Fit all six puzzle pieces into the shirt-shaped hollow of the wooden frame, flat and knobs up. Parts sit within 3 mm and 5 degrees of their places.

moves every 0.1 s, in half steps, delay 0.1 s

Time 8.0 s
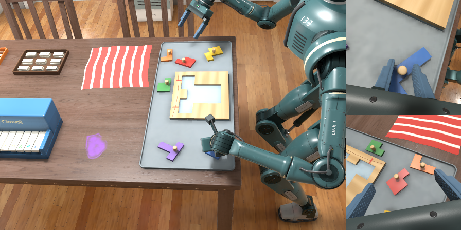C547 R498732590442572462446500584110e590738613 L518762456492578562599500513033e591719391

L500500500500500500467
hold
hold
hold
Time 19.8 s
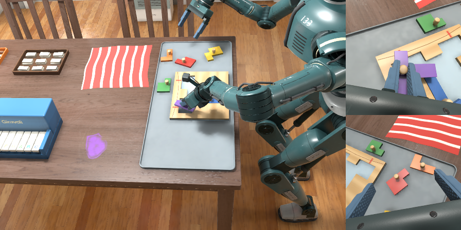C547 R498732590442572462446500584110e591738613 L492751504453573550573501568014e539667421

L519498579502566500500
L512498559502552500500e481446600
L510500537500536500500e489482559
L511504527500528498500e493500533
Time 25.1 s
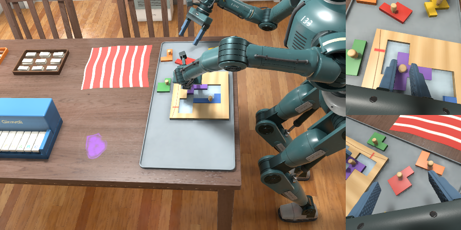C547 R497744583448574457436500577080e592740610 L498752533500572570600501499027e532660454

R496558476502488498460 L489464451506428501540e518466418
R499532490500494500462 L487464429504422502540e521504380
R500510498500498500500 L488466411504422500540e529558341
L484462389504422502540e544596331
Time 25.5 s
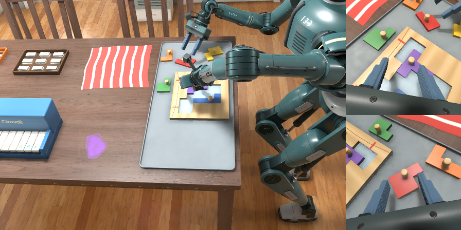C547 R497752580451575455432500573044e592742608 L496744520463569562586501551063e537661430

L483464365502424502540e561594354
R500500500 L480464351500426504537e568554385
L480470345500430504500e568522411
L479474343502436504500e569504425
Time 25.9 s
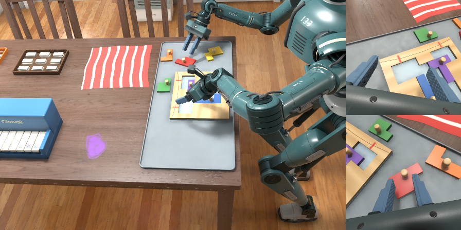C547 R497752580451575455432500573033e592742608 L493737489436568536549501587099e550674404

L480478345502444504500
L482482353500452502500
L484486367498460502500
L486490389498470502500e557504463
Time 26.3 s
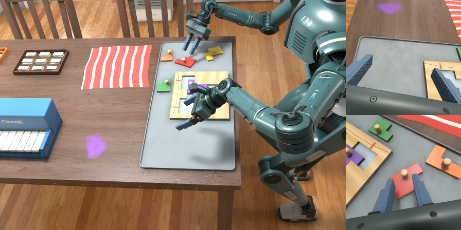C547 R497752580451575455432500573033e592742608 L489733459426566512516501599109e565675390

L489492405500478502500e552502471
L491496427500486500500e540500478
L493498444500492500500
L495500468
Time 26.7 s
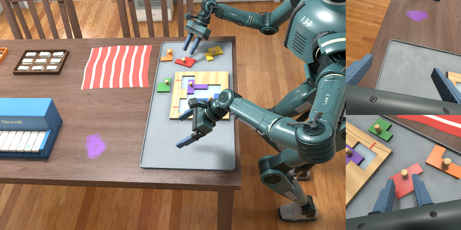C547 R497752580451575455432500573033e592742608 L487731443425566503505500600109e574676385

L499502488500498500500
hold
hold
hold
hold
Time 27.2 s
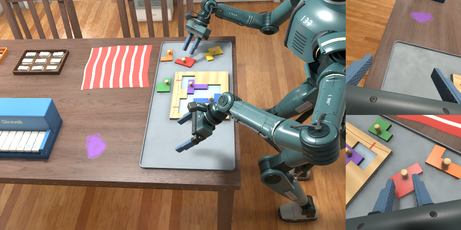C547 R497752580451575455432500573033e592742608 L487732441425566502504500600109e575676385

hold
R500498502
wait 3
R491512493500500502500
R485524485
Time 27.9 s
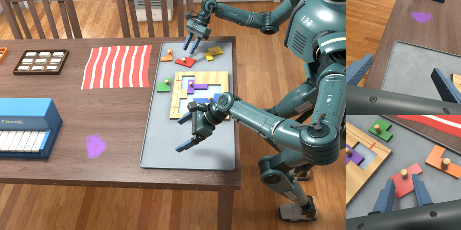C547 R497752580451575455432500574033e592742607 L487732441425566502504500600109e575676385

R480532480
R478534478
R480528482
R487520487
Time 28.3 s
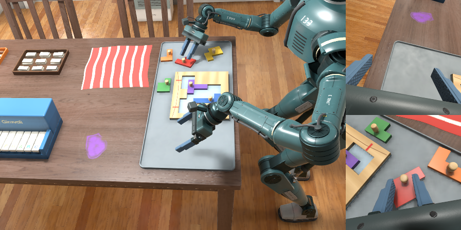C547 R492759576451574455432500573033e590743604 L487732441425566502504500600109e575676385

R491514493
R495510494
hold
hold
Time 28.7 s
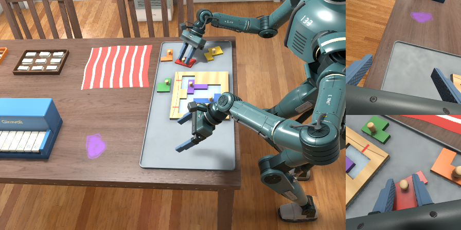C547 R491761575451574455432499574033e589743603 L487732441425566502504500600109e575676385

R500500500
hold
R500500500500500500467
hold
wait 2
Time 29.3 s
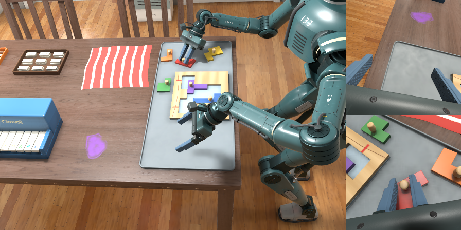C547 R491761575451574455432499574016e589743603 L487732441425566502504500600109e575676385

hold
hold
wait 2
R500480498500504500500
R497460490500508500500
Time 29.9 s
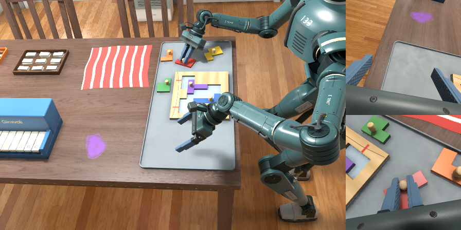C547 R491761575451574455432500574014e589743603 L487732441425566502504500600109e575676385

R496448460502524502500e489510473
R495448424500542502500e487522443
R494458396500552502500e484528419
R492468390498554504500e475514430
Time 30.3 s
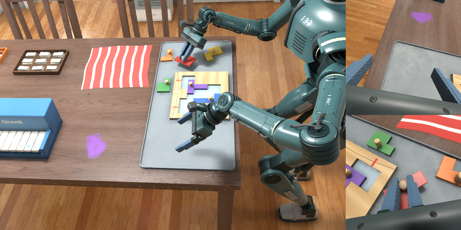C547 R490751564442574467449499586014e586747593 L487732441425566502504500600109e575676385

R493480402498546504500e470496463
R494484418498536504500e452466519
R495488430500530504500e425430559
R498496432500530502500e405404559
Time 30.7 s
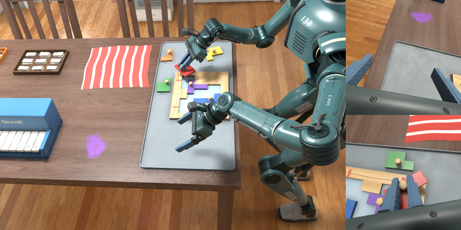C547 R489747544432572486478498598014e576740594 L487732441425566502504500600109e575676385

R497500430498532500500e398396526
R497502426498534500500e402406481
R499504420500538500500e413422434
R499508402500546502500e421434385
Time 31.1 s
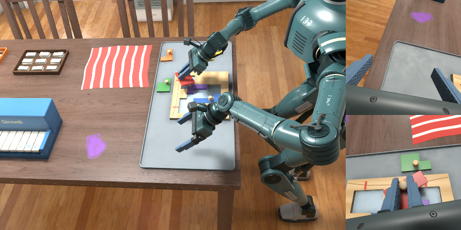C547 R488747529430571502501499600014e556721591 L487732441425566502504500600109e575676385

R498512398500548504500e439442361
R500518414500542504500e464456371
R501522442500532502500e483466401
R501526472500520500500e495484444
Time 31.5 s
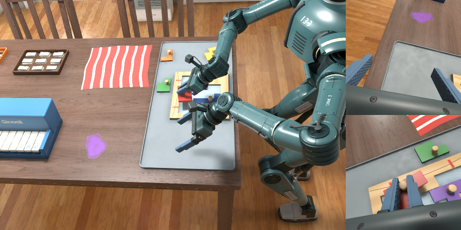C547 R487750510432569524532498595014e547711566 L487732441425566502504500600109e575676385

R501524490500510500500e500494476
R500520498e499496492
R500512500e498494500
hold
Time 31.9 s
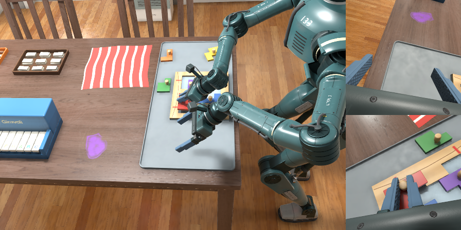C547 R487755508434569529539498592014e547710562 L487732441425566502504500600109e575676385

hold
hold
R500502500
R500506500498500500500
R502510498e498494504
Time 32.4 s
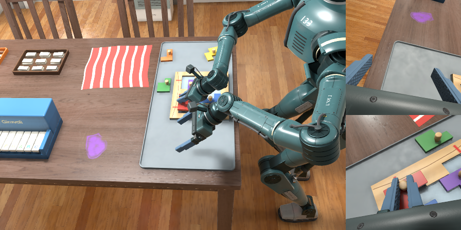C547 R487756508434570529539498592014e547710563 L487732441425566502504500600109e575676385

R502512500498500500500e494488501
R500510500e496490500
R502508498e496490496
R504506496e495488494
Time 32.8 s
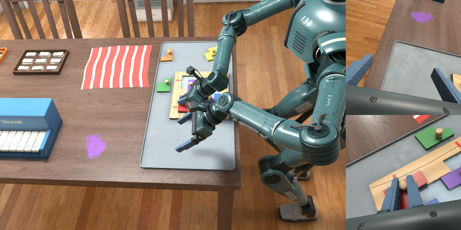C547 R487758508434570528539499592014e546708563 L487732441425566502504500600109e575676385

R504506496e495488494
R500506498500500498500e498490498
R498508500495500492500e496490504
R498508500493500491500e497490508
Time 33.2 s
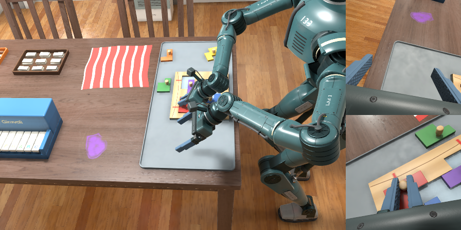C547 R488759508434570528539499592014e545706562 L487732441425566502504500600109e575676385

R498510500493500493500e497490506
R498510500e496490502
hold
R500504500
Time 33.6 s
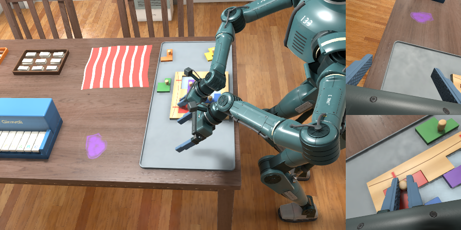C547 R487761508438574525539501592014e544704563 L487732441425566502504500600109e575676385

L500500500
hold
R500500500
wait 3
R500500500500500500510
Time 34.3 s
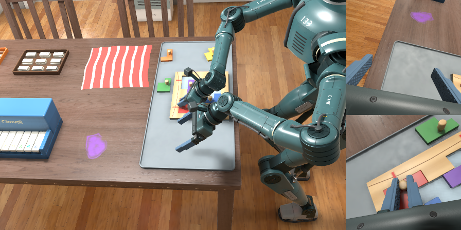C547 R487761508438574525539501592014e544704563 L487732441425566502504500600109e575676385

hold
hold
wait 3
R506484497
R510464501500502500500
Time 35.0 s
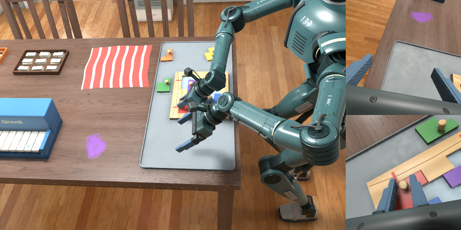C547 R487761508438574525539501592024e544704563 L487732441425566502504500600109e575676385

R509448531500514500500e488464523
R503446570500528498509e485454538
R492458603500538498500e491464557
R485474622500540500500e498480568
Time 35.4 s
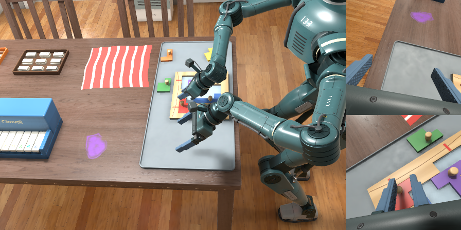C547 R489750517442575533550501586033e542696571 L487732441425566503504500600109e575676385

R480486634502540500500
R478490635502538500500
R478496633500536498500
R478498631500536498500
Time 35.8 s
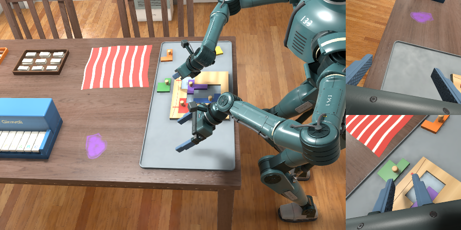C547 R486747540452575546570501571033e543695582 L487732441425566503504500600109e575676385

R476502633500536500500
R476508629500536500500
R478516625500536500500
R480520612502534500500
